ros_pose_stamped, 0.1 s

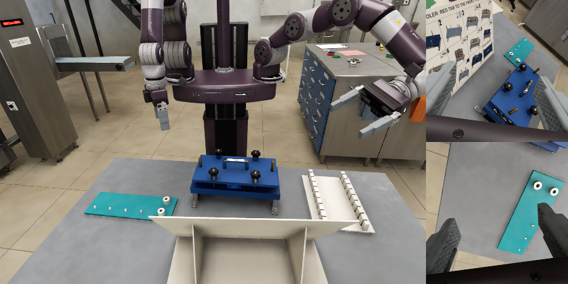R 328 -209 282, 1 -1 -100, 90 43 1, 94. L 512 329 372, 27 -88 -40, -87 -40 29, 94. Base. Camera 1075 39 651, -85 -8 -52, -7 100 -4
right_pose: {position: {x: 0.3277, y: -0.2092, z: 0.2820}, orientation: {x: 0.536, y: 0.844, z: 0.001, w: 0.006}}
right_gripper: {position: 0.0940}
left_pose: {position: {x: 0.5124, y: 0.3290, z: 0.3724}, orientation: {x: 0.744, y: -0.385, z: 0.382, w: 0.392}}
left_gripper: {position: 0.0935}
base: {forward: 0.0000, left: 0.0000, turn_left: 0.000}

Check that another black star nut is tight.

finished: true
